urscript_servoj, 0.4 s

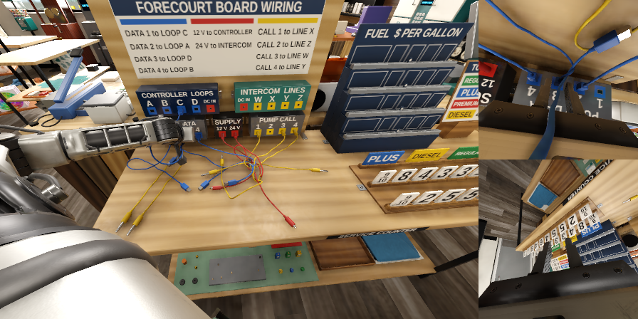R joints 104 85 -92 129 70 -70 48, 445 -330 241, 64 0 -77, 0 100 0, 27. L joints 3 77 -20 109 22 -61 78, 465 511 75, 61 46 -65, -60 80 1, 27. Torso joints 443. Base. Head 32 43. Camera 111 43 471, 62 38 -68, 52 -85 0
servoj([1.8166, 1.4780, -1.6095, 2.2524, 1.2166, -1.2273, 0.8387]) # right
rq_move(191) # right
servoj([0.0607, 1.3366, -0.3530, 1.8998, 0.3888, -1.0590, 1.3638]) # left
rq_move(193) # left
set_torso([0.443])
set_base([0.000, 0.000, 0.0000])
set_head([0.5510, 0.7501])

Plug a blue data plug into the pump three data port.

servoj([1.8162, 1.4783, -1.6098, 2.2516, 1.2167, -1.2265, 0.8380]) # right
servoj([0.2836, 1.1305, -0.4756, 1.9889, 0.2826, -1.5161, 1.2282]) # left
set_base([0.000, 0.000, -0.0002])
set_head([0.5487, 0.7500])
